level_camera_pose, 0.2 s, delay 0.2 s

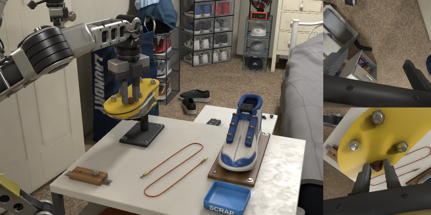R -93 441 1069, 0 100 0, 79 0 62, 26. L -401 374 1528, 0 100 0, -26 0 97, 110. Base. Camera 633, 0 40 92, 100 1 0
R477610517500600500579500562026 L400594632500600500474500597110 B500500500

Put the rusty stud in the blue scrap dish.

R477610517500600500597500526026
